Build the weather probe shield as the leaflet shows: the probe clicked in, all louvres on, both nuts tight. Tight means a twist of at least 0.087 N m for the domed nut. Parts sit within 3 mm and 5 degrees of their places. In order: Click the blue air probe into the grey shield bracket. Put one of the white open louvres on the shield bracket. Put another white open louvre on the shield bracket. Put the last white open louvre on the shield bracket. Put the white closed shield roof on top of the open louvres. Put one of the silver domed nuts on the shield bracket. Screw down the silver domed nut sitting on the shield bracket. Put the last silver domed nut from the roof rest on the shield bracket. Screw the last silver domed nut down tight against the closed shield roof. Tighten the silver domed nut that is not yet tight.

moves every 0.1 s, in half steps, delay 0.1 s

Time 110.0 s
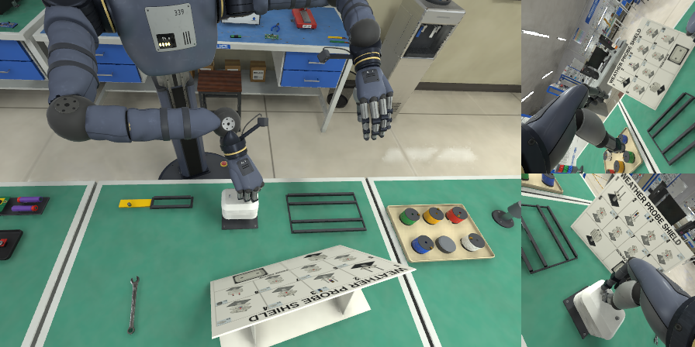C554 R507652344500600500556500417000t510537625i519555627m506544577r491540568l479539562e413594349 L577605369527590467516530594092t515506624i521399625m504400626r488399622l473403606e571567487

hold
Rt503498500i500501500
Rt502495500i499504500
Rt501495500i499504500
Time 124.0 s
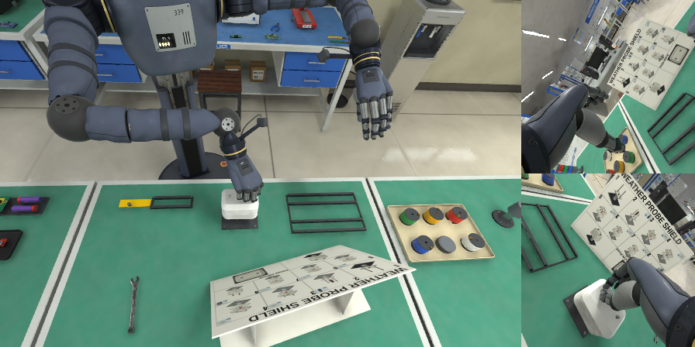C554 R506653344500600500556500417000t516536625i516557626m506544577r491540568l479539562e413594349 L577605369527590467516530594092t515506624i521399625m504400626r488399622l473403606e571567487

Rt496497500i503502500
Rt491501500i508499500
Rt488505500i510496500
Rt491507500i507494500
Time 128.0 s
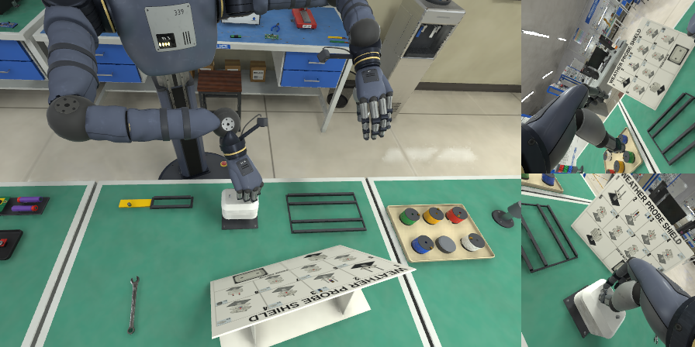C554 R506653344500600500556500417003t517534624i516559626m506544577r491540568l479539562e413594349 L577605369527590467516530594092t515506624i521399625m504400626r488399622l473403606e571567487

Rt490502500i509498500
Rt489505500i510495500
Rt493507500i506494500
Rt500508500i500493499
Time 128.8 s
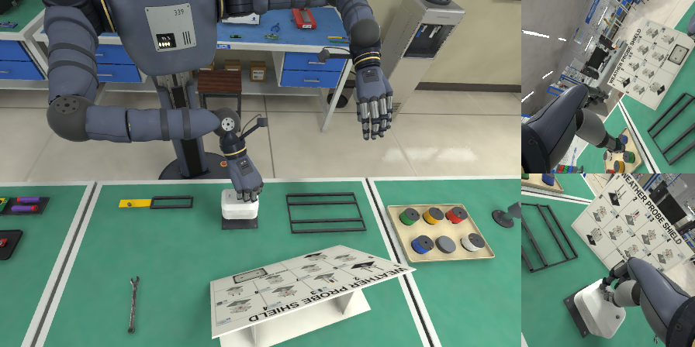C554 R506653344500600500556500417000t507541624i524553626m506544577r491540568l479539562e413594349 L577605369527590467516530594092t515506624i521399625m504400626r488399622l473403606e571567487

Rt508505499
Rt508506498i497493497
Rt509507498
Rt509508497i497492496
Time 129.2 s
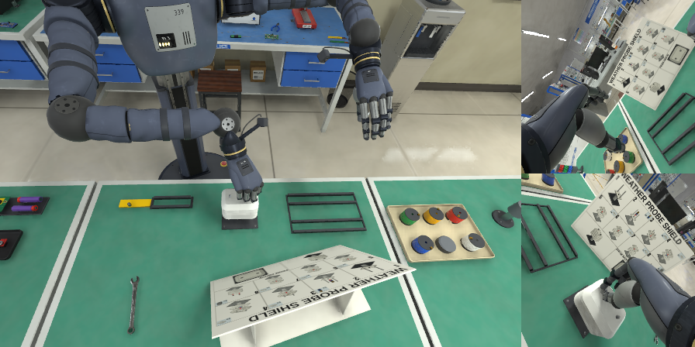C554 R506653344500600500556500417000t510539625i521555626m506544577r491540568l479539562e413594349 L577605369527590467516530594092t515506624i521399625m504400626r488399622l473403606e571567487

Ri498491497
hold
Rt506510497
R500500500t503498500i499501500
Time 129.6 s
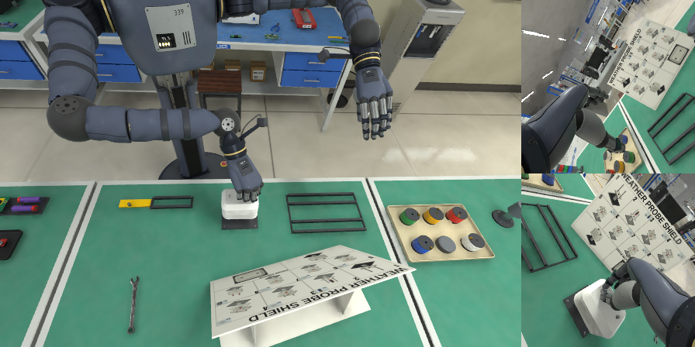C554 R506653344500600500556500417000t514537625i517557626m506544577r491540568l479539562e413594349 L577605369527590467516530594092t515506624i521399625m504400626r488399622l473403606e571567487

Rt502495500i498504500
Ri498504499
Rt497497499i502502499
Rt491500500i507500500
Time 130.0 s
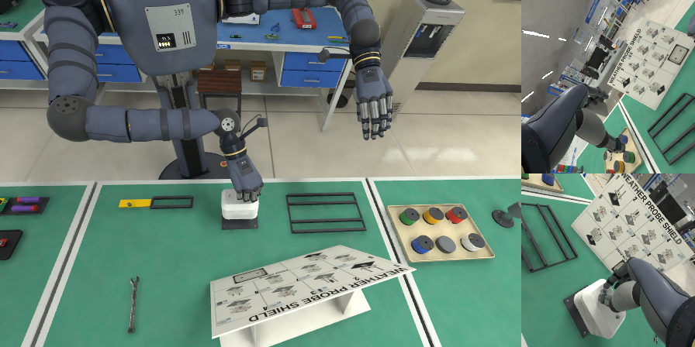C554 R506653344500600500556500417004t517533625i515560626m506544577r491540568l479539562e413594349 L577605369527590467516530594092t515506624i521399625m504400626r488399622l473403606e571567487

Rt488504500i510497500
Rt490506500i508495500
Rt498507499i503493499
Rt505508499i498492498
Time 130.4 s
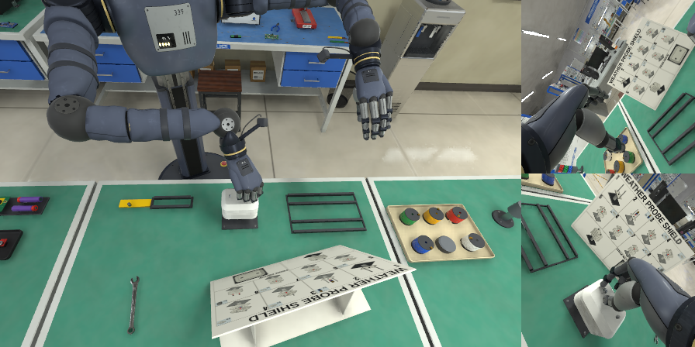C554 R506653344500600500556500417003t506534625i524559626m506544577r491540568l479539562e413594349 L577605369527590467516530594092t515506624i521399625m504400626r488399622l473403606e571567487

Rt508509499i495490498
Rt509505500i496493499
Ri497494498
Ri497494497
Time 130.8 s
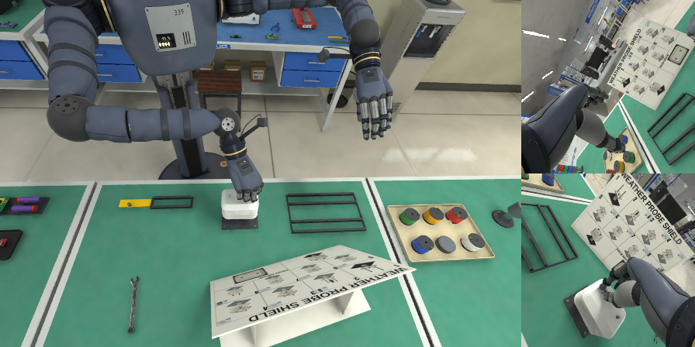C554 R506653344500600500556500417000t508540625i523553626m506544577r491540568l479539562e413594349 L577605369527590467516530594092t515506624i521399625m504400626r488399622l473403606e571567487

Rt508506498
Rt508507497i497493497
Rt508508497i497492497
Ri497491497
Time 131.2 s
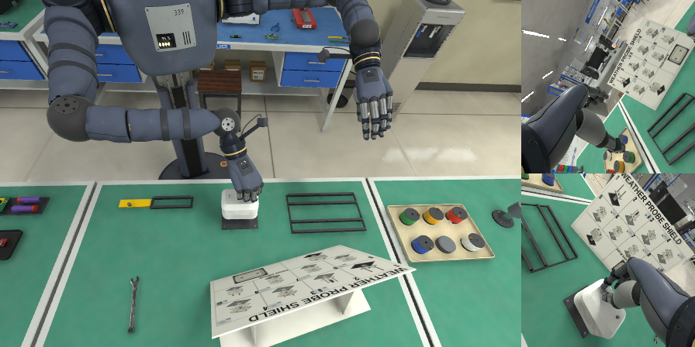C554 R506653344500600500556500417000t511538625i521555626m506544577r491540568l479539562e413594349 L577605369527590467516530594092t515506624i521399625m504400626r488399622l473403606e571567487

Rt508509497
hold
Rt504499500i499500500
Rt502497500i499503500
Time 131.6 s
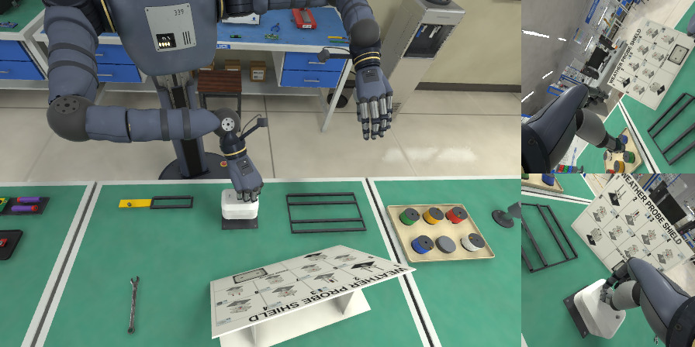C554 R506653344500600500556500417000t515536625i517557627m506544577r491540568l479539562e413594349 L577605369527590467516530594092t515506624i521399625m504400626r488399622l473403606e571567487

Rt502495499i499504499
Rt498497499i500503499
Rt493499500i505501500
Rt489503500i509498500
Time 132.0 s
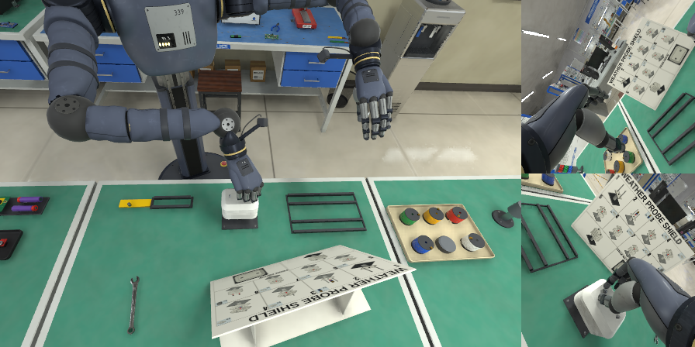C554 R506653344500600500556500417005t517532624i516560626m506544577r491540568l479539562e413594349 L577605369527590467516530594092t515506624i521399625m504400626r488399622l473403606e571567487

Rt489505500i510495500
Rt494506500i505494500
Rt501508500i499493499
Rt507509499i495490497
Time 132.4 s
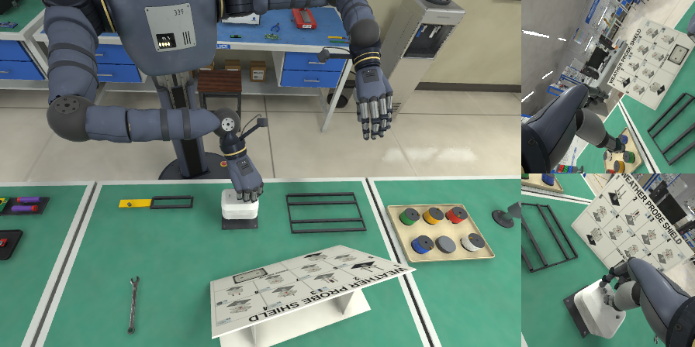C554 R506653344500600500556500417000t505536624i527556626m506544577r491540568l479539562e413594349 L577605369527590467516530594092t515506624i521399625m504400626r488399622l473403606e571567487

Rt509509498i496490497
Rt508504499i497494498
Rt508504499
Rt508505499i496494497
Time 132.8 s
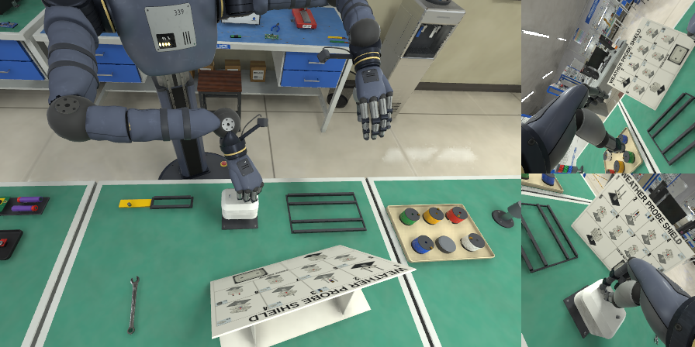C554 R506653344500600500556500417000t508540624i524553626m506544577r491540568l479539562e413594349 L577605369527590467516530594092t515506624i521399625m504400626r488399622l473403606e571567487

Rt508506498
Rt509507498i497492497
Rt508508497i497492497
Rt508509497
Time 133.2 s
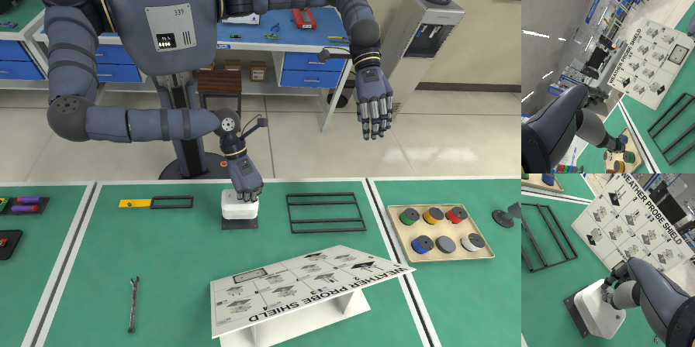C554 R506653344500600500556500417000t510538625i520555626m506544577r491540568l479539562e413594349 L577605369527590467516530594092t515506624i521399625m504400626r488399622l473403606e571567487

Ri499490497
Rt506510497
Rt503498500i499502500
Rt503495500i499504500
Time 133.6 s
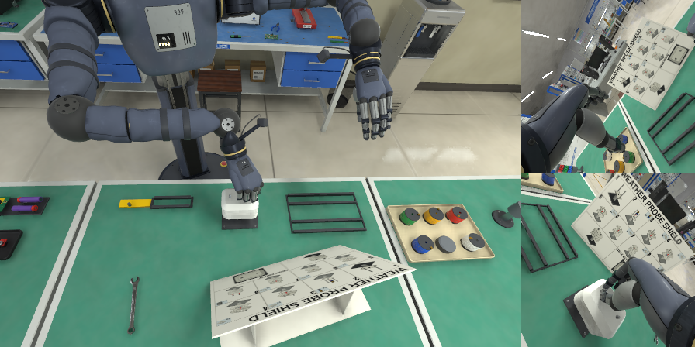C554 R506653344500600500556500417000t515537625i516557627m506544577r491540568l479539562e413594349 L577605369527590467516530594092t515506624i521399625m504400626r488399622l473403606e571567487

Rt501495499i499504499
Rt495497499i503502499
Rt490501500i508499500
Rt488505500i510496500
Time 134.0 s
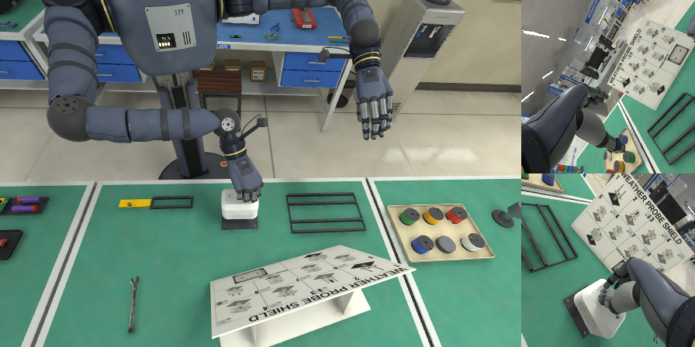C554 R506653344500600500556500417006t516532624i516560626m506544577r491540568l479539562e413594349 L577605369527590467516530594092t515506624i521399625m504400626r488399622l473403606e571567487

Rt492507500i507494500
Rt499507500i502494499
Rt506509499i497492498
Rt508509499i495490498
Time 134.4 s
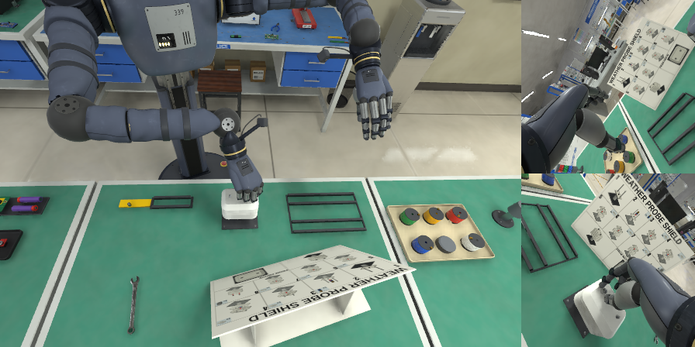C554 R506653344500600500556500417000t505537624i526556626m506544577r491540568l479539562e413594349 L577605369527590467516530594092t515506624i521399625m504400626r488399622l473403606e571567487

Rt508505499i496494498
hold
Rt508505499i497494497
Rt508506498i497494497
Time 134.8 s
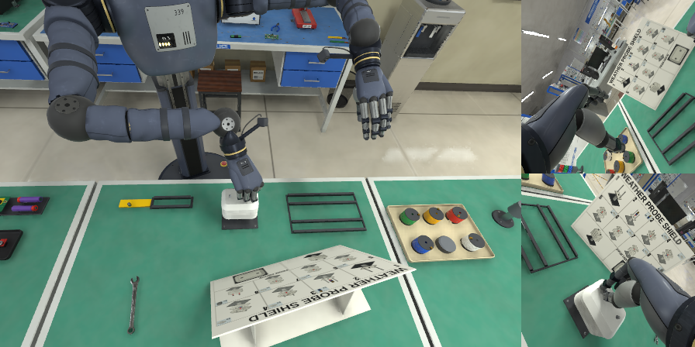C554 R506653344500600500556500417000t508539625i523552626m506544577r491540568l479539562e413594349 L577605369527590467516530594092t515506624i521399625m504400626r488399622l473403606e571567487

Rt509507498i497495497
R496502501t510509497i498494497
Ri498494497
Rt509511497i498493497
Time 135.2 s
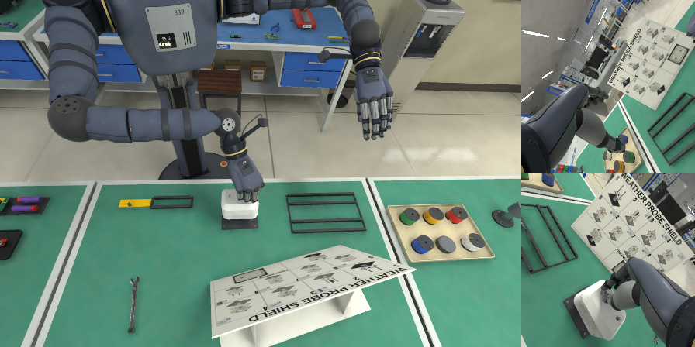C554 R507653344500600500556500417000t510536625i519553626m506544577r491540568l479539562e413594349 L577605369527590467516530594092t515506624i521399625m504400626r488399622l473403606e571567487

hold
Rt505501500i499503500
Rt504498499i499506500
Rt502497499i499507500
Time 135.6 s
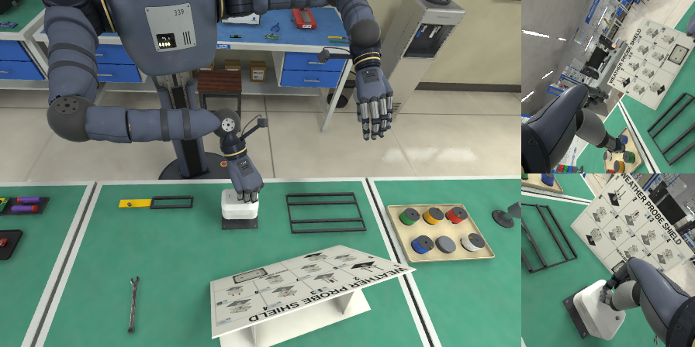C554 R506653343500600500555500417000t515534625i516555626m506544577r491540568l479539562e413594349 L577605369527590467516530594092t515506624i521399625m504400626r488399622l473403606e571567487

Rt498498499i501505499
Rt492500500i506503499
Rt489503500i510498498
Rt490505500i510496500
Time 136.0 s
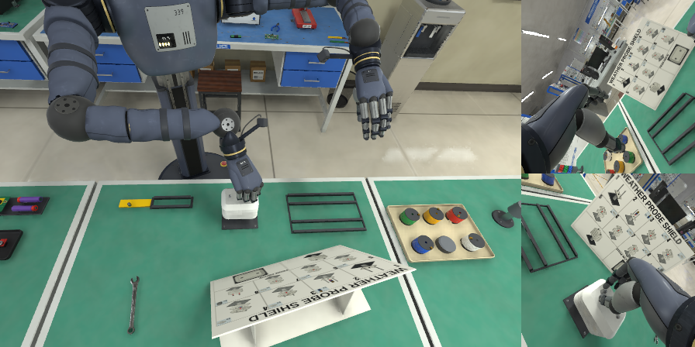C554 R506653344500600500556500417005t514532624i518559626m506544577r491540568l479539562e413594349 L577605369527590467516530594092t515506624i521399625m504400626r488399622l473403606e571567487

Rt496506500i504495500
Rt503508500i498492499
Rt508510499i495490497
Rt509506499
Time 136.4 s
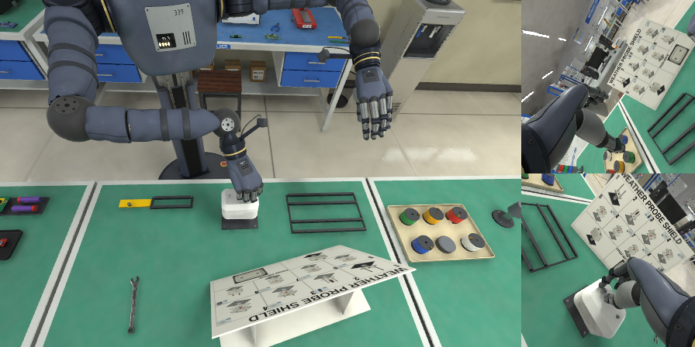C554 R506653344500600500556500417000t506539625i526554626m506544577r491540568l479539562e413594349 L577605369527590467516530594092t515506624i521399625m504400626r488399622l473403606e571567487

Ri497494498
Rt508505499i497494498
Ri496493497
Rt508506498
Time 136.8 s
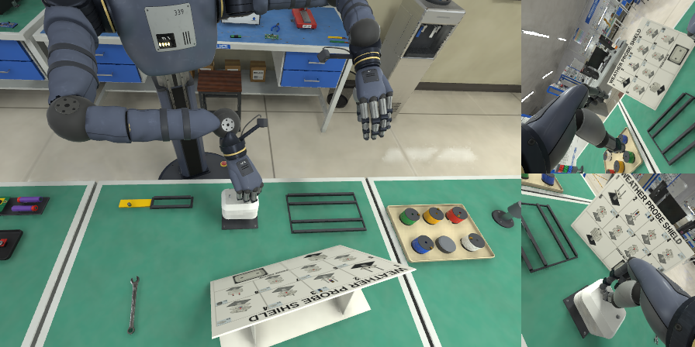C554 R506653344500600500556500417000t509539625i523554626m506544577r491540568l479539562e413594349 L577605369527590467516530594092t515506624i521399625m504400626r488399622l473403606e571567487

Rt508507497i496492496
Rt508508497
Rt508509497i498491497
hold
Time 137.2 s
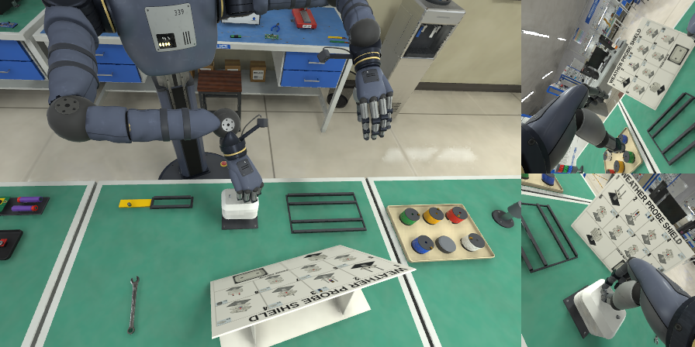C554 R506653344500600500556500417000t512537625i518556626m506544577r491540568l479539562e413594349 L577605369527590467516530594092t515506624i521399625m504400626r488399622l473403606e571567487

Rt503500500i498500500
Rt502497500i499502500
Rt502495499i499504499
Rt500496499
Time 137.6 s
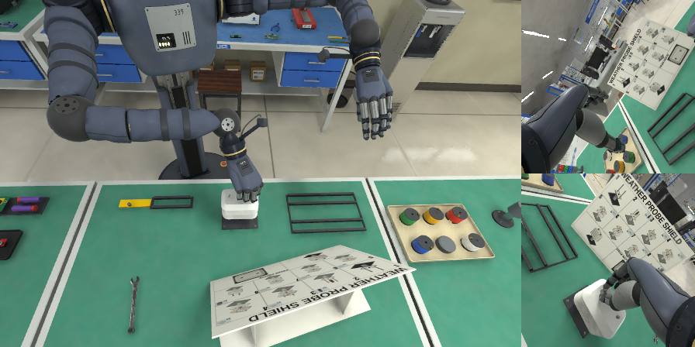C554 R506653344500600500556500417001t516535625i516558626m506544577r491540568l479539562e413594349 L577605369527590467516530594092t515506624i521399625m504400626r488399622l473403606e571567487

Rt494498500i504502500
Rt490502500i509499500
Rt489506500i511496500
Rt493507500i506494500
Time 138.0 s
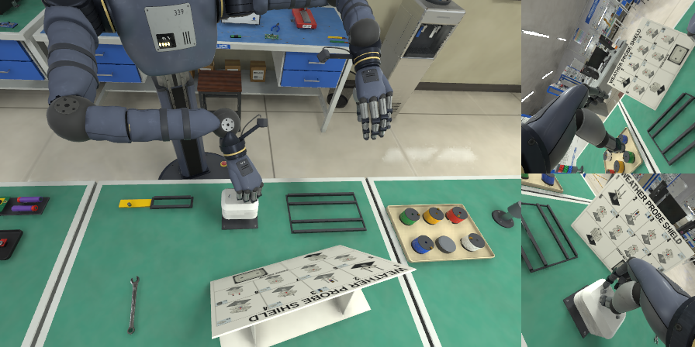C554 R506653344500600500556500417006t511532625i520560626m506544577r491540568l479539562e413594349 L577605369527590467516530594092t515506624i521399625m504400626r488399622l473403606e571567487

Rt500507499i500493499
Rt506509499i496490498
Rt508509498i495490497
Rt508505500i496494499
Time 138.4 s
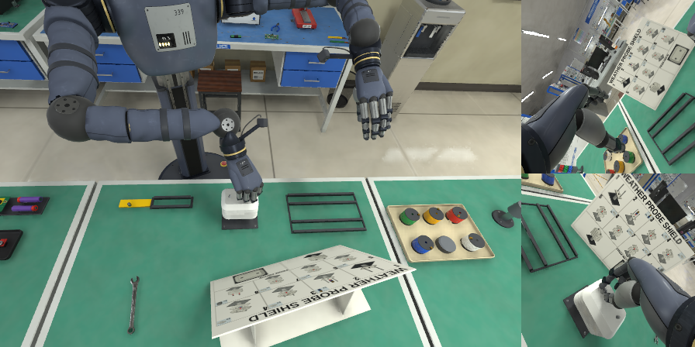C554 R506653344500600500556500417000t507540624i525553626m506544577r491540568l479539562e413594349 L577605369527590467516530594092t515506624i521399625m504400626r488399622l473403606e571567487

Ri497494498
Rt508505499
Rt508506498i497493497
Rt509507497i497492496
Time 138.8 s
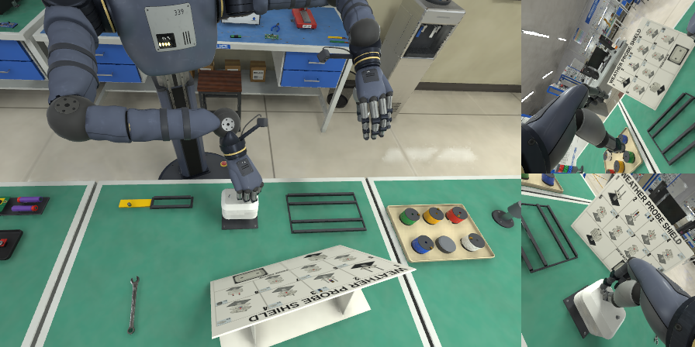C554 R506653344500600500556500417000t509539625i522554627m506544577r491540568l479539562e413594349 L577605369527590467516530594092t515506624i521399625m504400626r488399622l473403606e571567487

Ri497492496
Rt508509497i497491497
hold
Rt507510497
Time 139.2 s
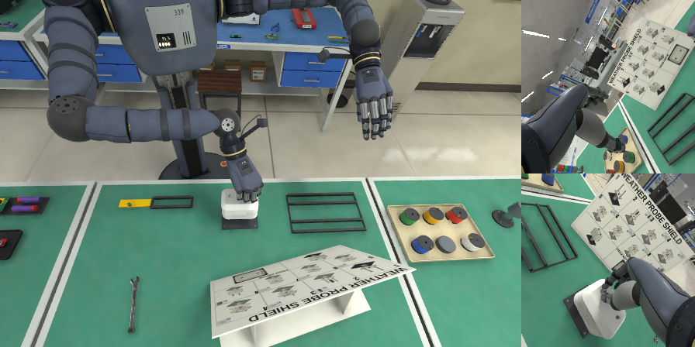C554 R506653344500600500556500417000t513537625i518556626m506544577r491540568l479539562e413594349 L577605369527590467516530594092t515506624i521399625m504400626r488399622l473403606e571567487

Rt503499500i500501500
Rt502495499i500504499
hold
Rt496497500i502503500
